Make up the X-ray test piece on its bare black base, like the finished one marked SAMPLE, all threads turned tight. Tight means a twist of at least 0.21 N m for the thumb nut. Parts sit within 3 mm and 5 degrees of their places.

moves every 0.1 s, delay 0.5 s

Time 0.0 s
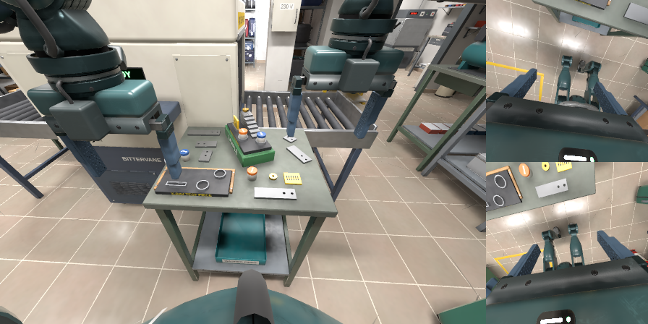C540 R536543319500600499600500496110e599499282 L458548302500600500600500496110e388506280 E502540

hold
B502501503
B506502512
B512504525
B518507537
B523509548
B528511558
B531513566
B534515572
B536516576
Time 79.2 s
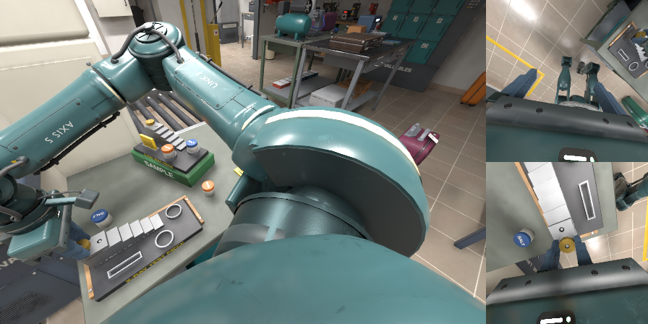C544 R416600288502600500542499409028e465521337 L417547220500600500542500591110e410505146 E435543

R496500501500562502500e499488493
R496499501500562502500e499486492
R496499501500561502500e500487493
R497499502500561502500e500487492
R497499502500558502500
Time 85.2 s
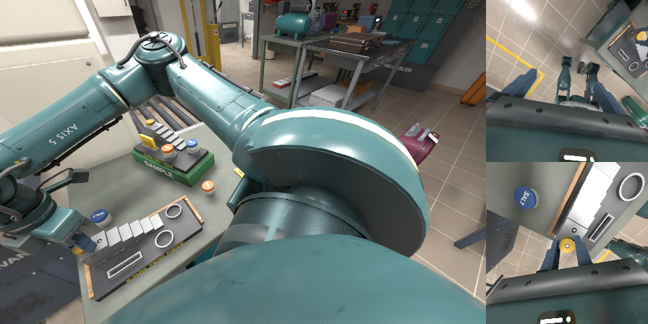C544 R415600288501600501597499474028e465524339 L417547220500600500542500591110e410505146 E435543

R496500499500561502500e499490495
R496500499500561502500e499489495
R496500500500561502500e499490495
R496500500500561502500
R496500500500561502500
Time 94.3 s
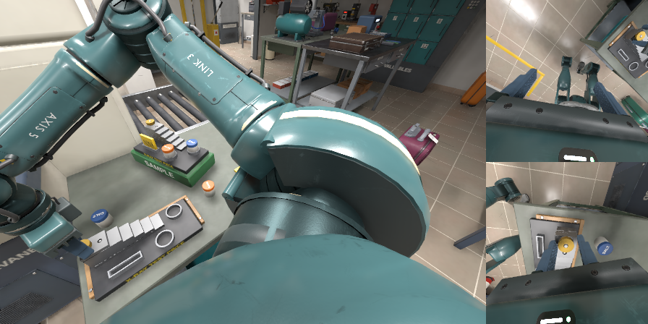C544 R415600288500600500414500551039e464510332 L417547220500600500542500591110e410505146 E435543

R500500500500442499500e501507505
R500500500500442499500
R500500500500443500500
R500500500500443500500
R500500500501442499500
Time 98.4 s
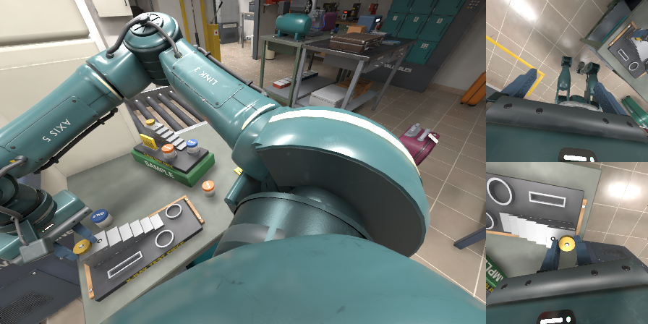C544 R415600288501600500443500418028e465518336 L417547220500600500542500591110e410505146 E435543

hold
hold
R498499499500502501513
hold
hold
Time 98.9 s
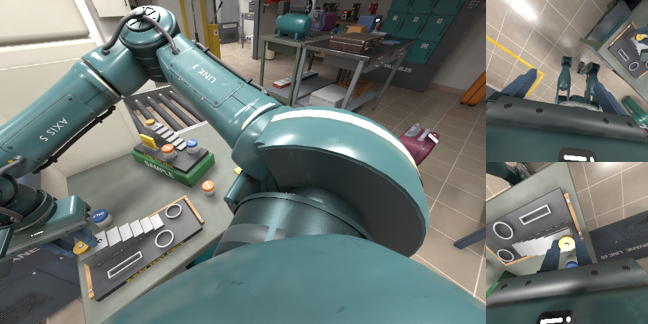C544 R415600288501600500413501451028e465516335 L417547220500600500542500591110e410505146 E435543

hold
hold
hold
R504486503499500499500
R511474509497500499537e518486511
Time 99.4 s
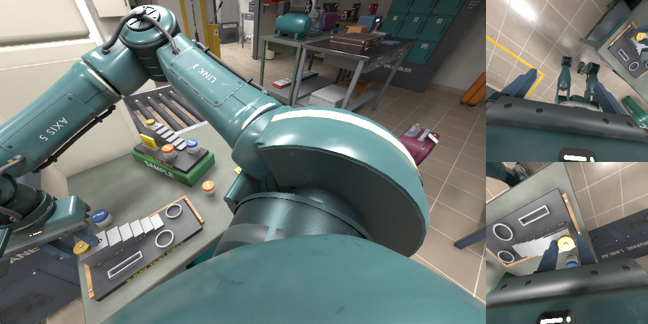C544 R415600288500600500412500453040e465516335 L417547220500600500542500591110e410505146 E435543

R525474521494499497500
R538483534491497495500
R545495540489496494500
R547504542489497493500
R548509542490497492500
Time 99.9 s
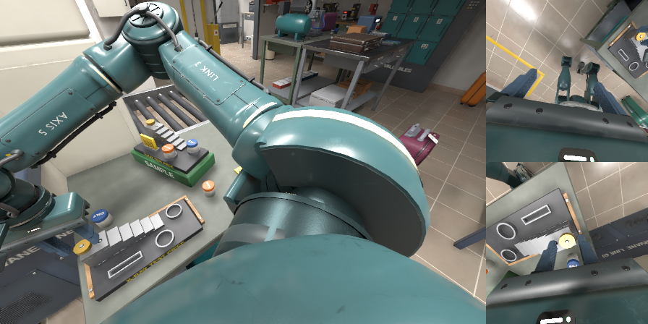C544 R416596289501600499412500453041e466515336 L417547220500600500542500591110e411505146 E435543

R548509542490496493500
R548509542490496493500
R548509542489497492500
R548509542489497492500
R548509542490496492500
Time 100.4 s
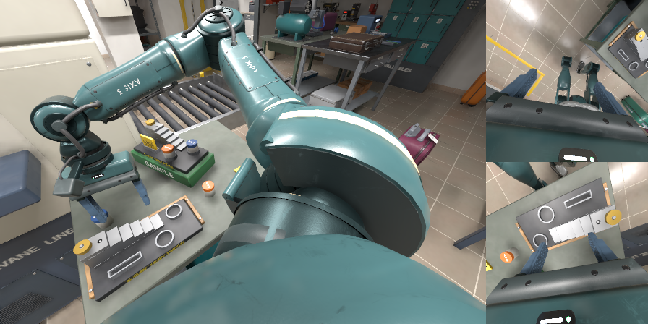C544 R436591307510598482414499449078e490517353 L417547220500600500542500591110e410505146 E435543

R548508542490496492500
R548507542490496492500
R548508543491496492500
R548508543491496492500
R547509543491497491500
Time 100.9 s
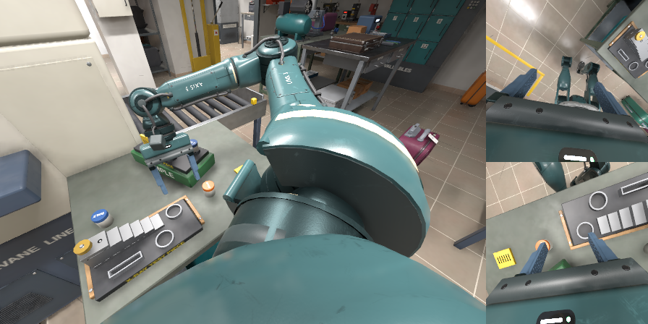C544 R462596329523591465417499444078e518529362 L417547220500600500542500591110e410505146 E435543

R545510541492497491500
R536513533493497493500
R525514523495497495500
R512510513
R504504505
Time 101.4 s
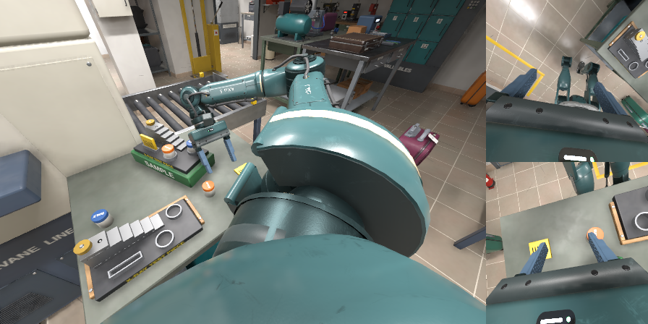C544 R486600351537579451421499438078e535537360 L417547220500600500542500591110e410505146 E435543

hold
hold
R499512500501501500500
R499524500
R499528500500501500500
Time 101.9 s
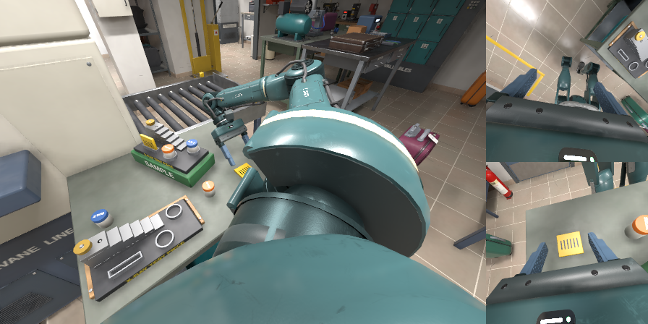C544 R500605363545570445424499436078e536539360 L417547220500600500542500591110e410505146 E435543

R499523500
R500514500
hold
hold
R500500500500500500472
hold
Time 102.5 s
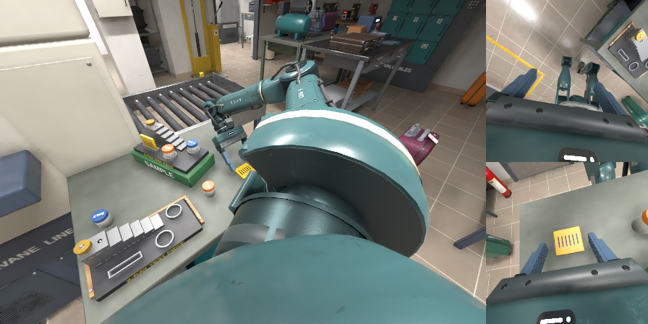C544 R500613363545570445423500436078e533540361 L417547220500600500542500591110e410505146 E435543

hold
hold
hold
hold
hold
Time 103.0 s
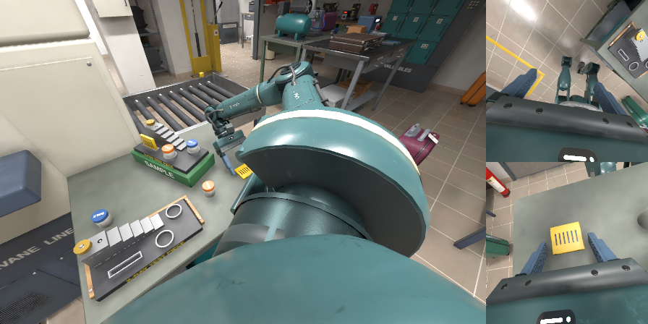C544 R500617363545571445423500437073e532541361 L417547220500600500542500591110e410505146 E435543

hold
R498484499501501501500
R494467496502501502500
R483456488506500505500
R471456480510500508500
R458468472515500512500
R450482466518500515500
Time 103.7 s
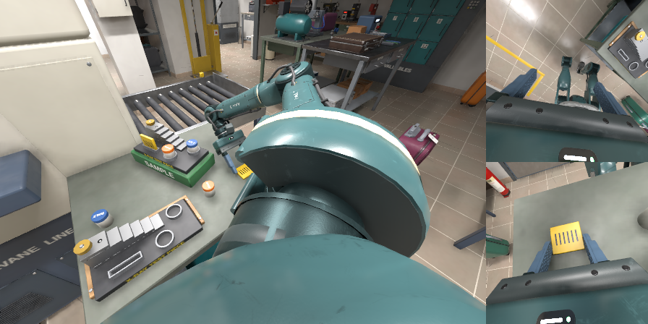C544 R500616363545571445423500437059e532541361 L417547220500600500542500591110e410505146 E435543

R446492463520500516500
R446495461520500517500
R448496458521500518500e474487504
R451496455521500518500e466483504
R454495452521500518500
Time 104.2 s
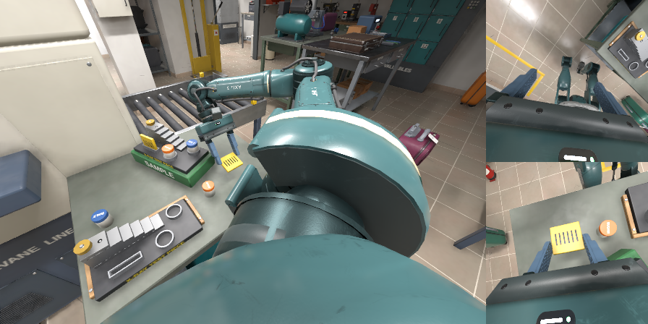C544 R486597354533586460422500437059e540539359 L417547220500600500542500591110e410505146 E435543

R458494449521500519500
R463494446521499519500
R468493444521499518500e417472482
R474493444520500516500e407478469
R478493445518500515500
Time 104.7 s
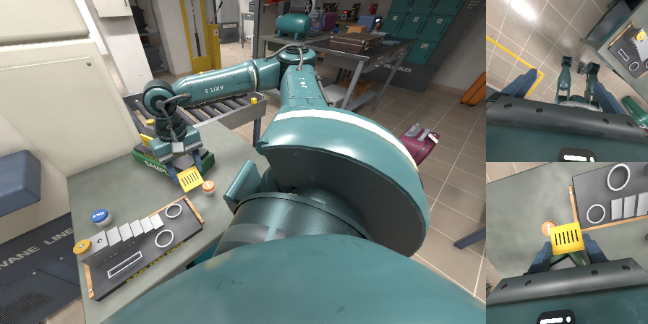C544 R459594332504600497422501437059e528533361 L417547220500600500542500591110e410505146 E435543

R480499447517500515500
R481505449517500515500
R485512456515500513500e434504426
R490521471510500509500e458508443
R495522485505500505500e477511467
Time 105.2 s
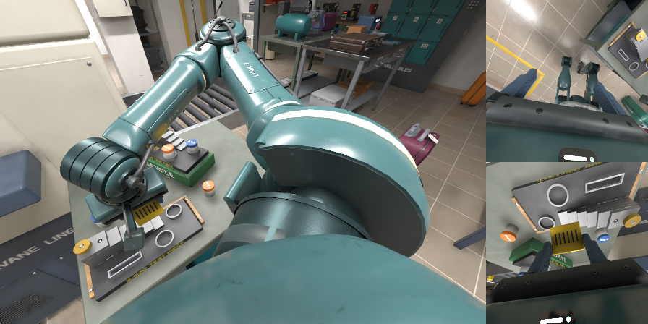C544 R443590304473590534423501437059e490521354 L417547220500600500542500591110e410505147 E435543

R499513495
R500504499
hold
hold
R500505501501500500500
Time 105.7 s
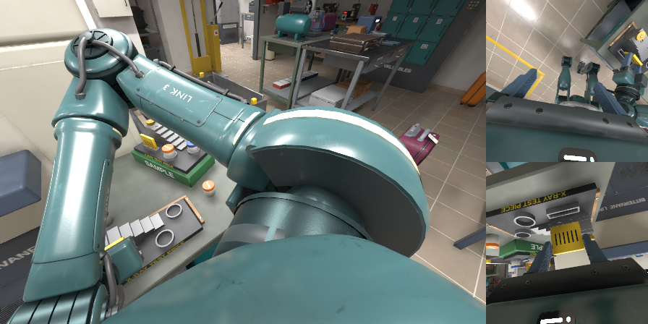C544 R435596284456571554422500437059e452521321 L417547220500600500542500591110e410505147 E435543

R501511502502500501500
R501513502
R500511501
R500506500
hold
hold
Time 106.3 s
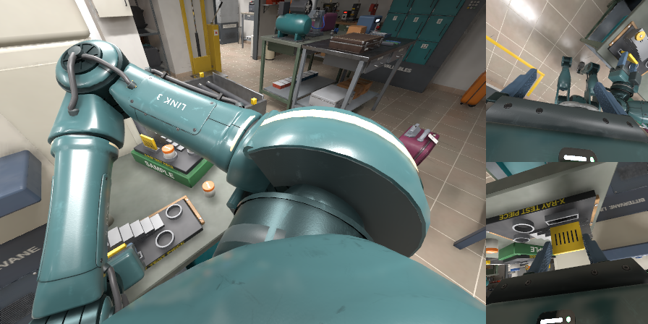C544 R435599283455570555422500437059e450525318 L417548220500600500542500591110e410505146 E435543

R500500500
R500501500
R500505500
R500508500
R500506500
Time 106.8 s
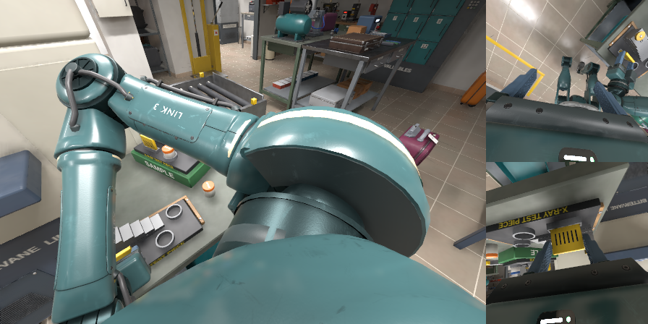C544 R435604283454569556423500437059e449528316 L417548220500600500542500591110e410505146 E435543

hold
hold
R499502500500499500513
hold
hold
R500501500
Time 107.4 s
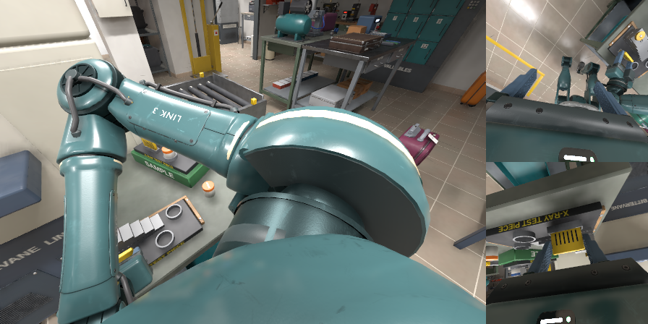C544 R435606283454569556422500437059e448530316 L417548220500600500542500591110e410505146 E435543

hold
hold
hold
hold
hold
hold
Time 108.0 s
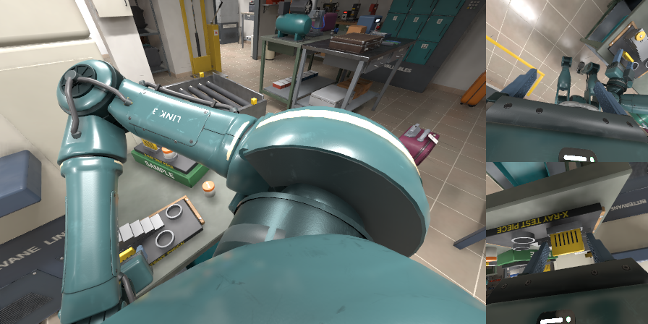C544 R435606283454569556423500436072e448530316 L417548220500600500542500591110e410505146 E435543

hold
hold
hold
hold
hold
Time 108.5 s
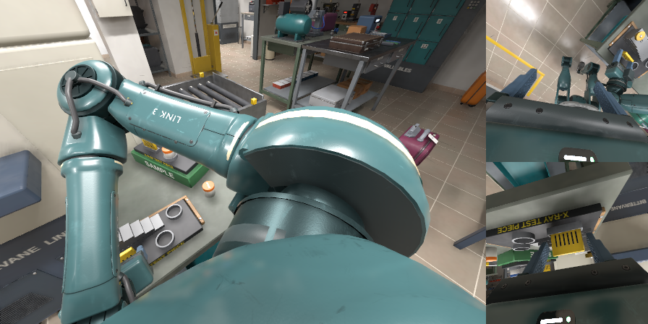C544 R435606283454569556423500436072e448530316 L417548220500600500542500591110e410505146 E435543

R500483502499500499500
R501466506498499498500
R501458521495496495500
R501462536492493492484e557460561
R503479549489491490500e577470571
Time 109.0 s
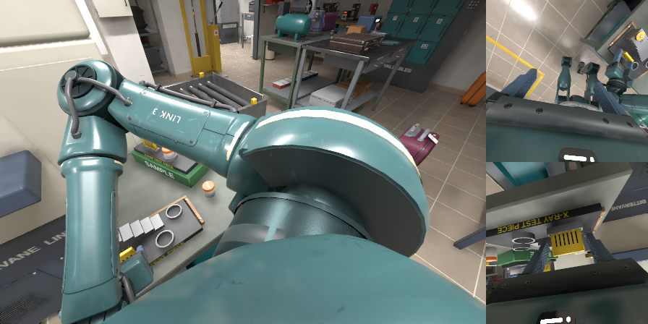C544 R435606283454569556423500436072e448530316 L417548220500600500542500591110e410505146 E435543

R506497553488489488500e587492568
R513508556488488485500e593510559
R522511556487487484500e599521546
R534512553487487482500e596533532
R544512548488486482500e590543518
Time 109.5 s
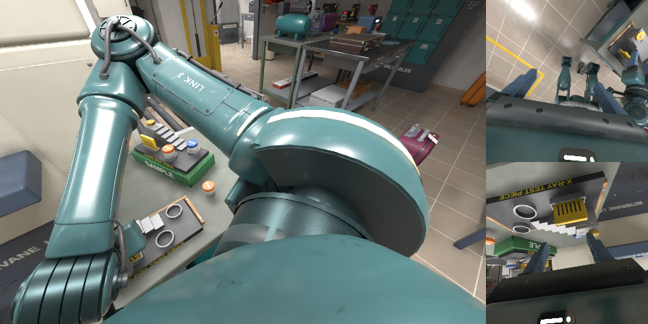C544 R435591292456576548427500432069e462516332 L417547220500600500542500591110e411505146 E435543

R553512542489486481500e579541505
R559512537490486481500
R553514529493488484500
R541518520495491487500
R524515512498495491500
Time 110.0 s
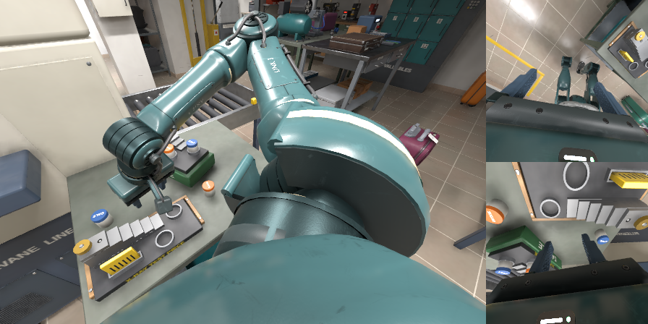C544 R444593319471594520443500418056e511521360 L417547220500600500542500591110e410505146 E435543

R510507506
hold
hold
R500502500
R500511499
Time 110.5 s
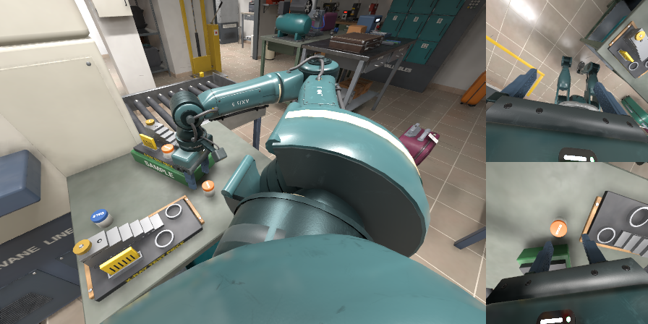C544 R470600336497600500463499407056e543539358 L417547220500600500542500591110e410505146 E435543

R501522499
R501525499
R501521500
R500511500
hold
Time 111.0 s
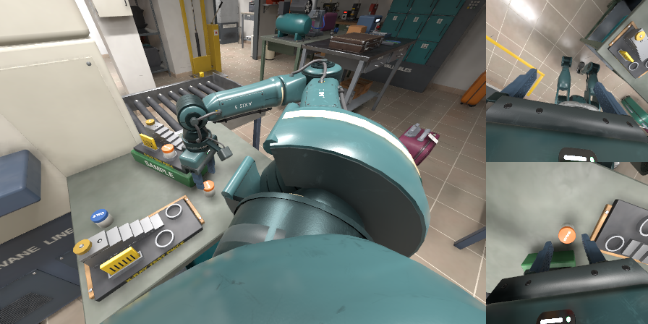C544 R473602338500600500464500407056e544539358 L417547220500600500542500591110e410505146 E435543

R499500500
R500500500500499500471
hold
hold
R500501500
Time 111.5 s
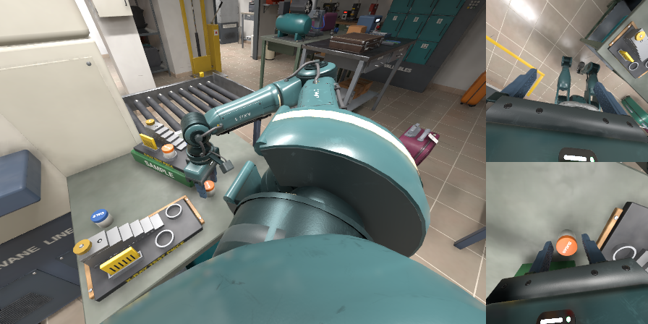C544 R473612337500600500464500407056e542540359 L417547220500600500542500591110e410505146 E435543

hold
hold
hold
hold
R496489495500506501500
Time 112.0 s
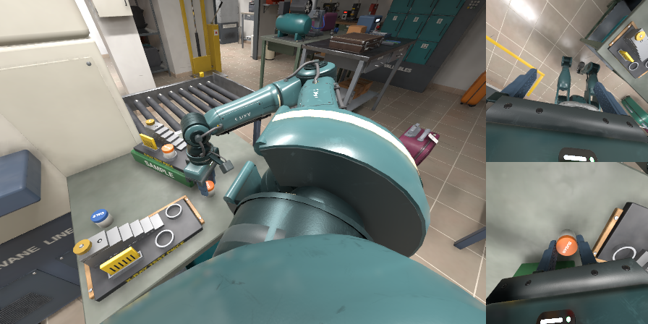C544 R473612337500600500465500406036e542540359 L417547220500600500542500591110e410505146 E435543

R490478489500513501500
R481475478500524500500
R474480468500534500500
R472485462500540500500
R474488460500541501500
R477489459499541501500
R480489458499541501500
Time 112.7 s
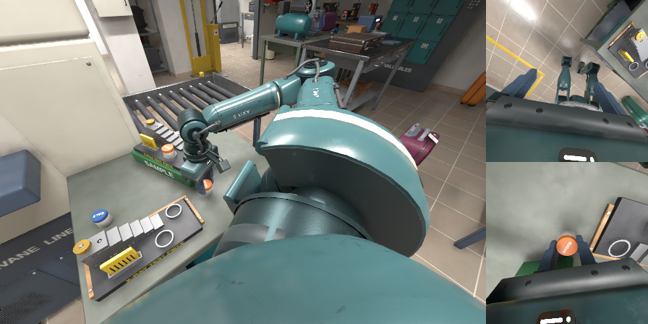C544 R471608335499600500457500410035e541539359 L417547220500600500542500591110e410505146 E435543

R482492457499541501500
R485498458500539500500
R490510469500529500500
R494518483500517501500
R498515494499507501500
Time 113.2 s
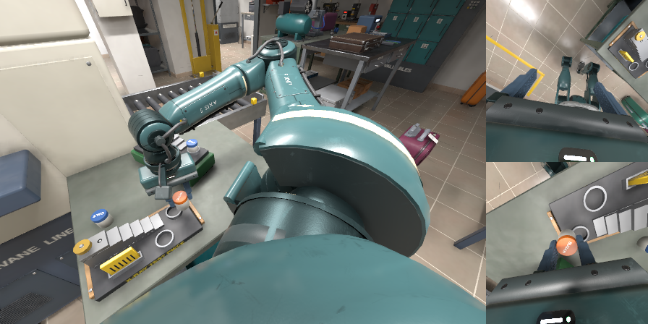C544 R458600316500600500410500457035e515529362 L417547220500600500542500591110e410505146 E435543

R500506499
hold
hold
R500503500
R499506499
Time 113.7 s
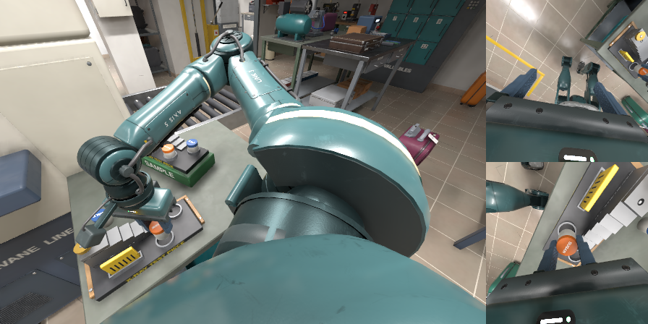C544 R452602299500600501401500513035e494527357 L417547220500600500542500591110e411505147 E435543

R499508499e495500498
R500508500
R500505500
hold
hold
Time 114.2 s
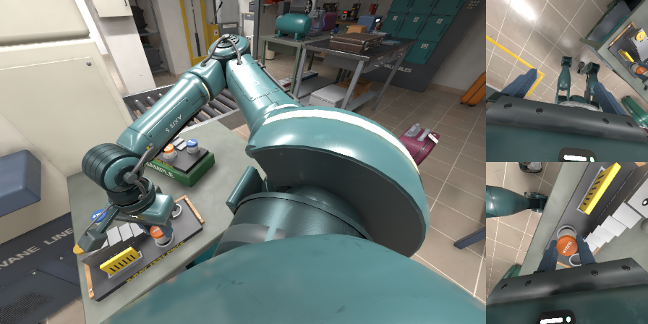C544 R452604298500600500401500514035e493528357 L417547220500600500542500591110e410505146 E435543

hold
R500504500
R500507500
hold
hold
R499501500500501500514
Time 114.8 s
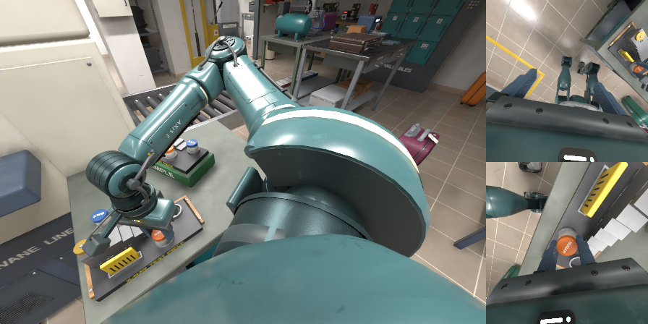C544 R451607298500600500401500514035e492528357 L417547220500600500542500591110e410505146 E435543

hold
R500501500500500500500
hold
hold
hold
